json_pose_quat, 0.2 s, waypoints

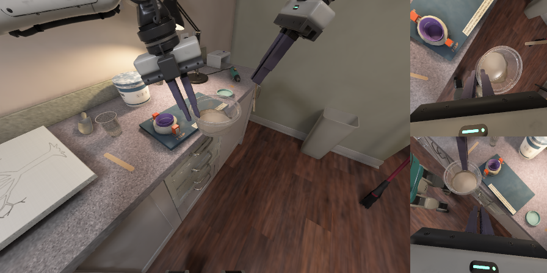R 550 -151 254, -2 43 -90, 100 4 0, 8. L 465 35 187, 3 -26 -97, 12 -96 26, 14. Base. Head 0 45. Camera 152 0 413, 71 0 -71, 0 -100 0
{"right": {"position": [0.550, -0.151, 0.254], "rotation": [0.158, -0.677, -0.703, -0.151], "gripper": 0.008}, "left": {"position": [0.465, 0.035, 0.187], "rotation": [0.132, 0.989, 0.060, 0.008], "gripper": 0.014}, "base": [0.000, 0.000, 0.000], "head": [-0.002, 0.785]}

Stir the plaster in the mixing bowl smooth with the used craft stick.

{"right": {"position": [0.549, -0.151, 0.255], "rotation": [0.157, -0.677, -0.702, -0.152], "gripper": 0.000}, "left": {"position": [0.464, 0.034, 0.188], "rotation": [0.133, 0.989, 0.060, 0.008], "gripper": 0.000}, "base": [0.043, 0.001, 0.069]}
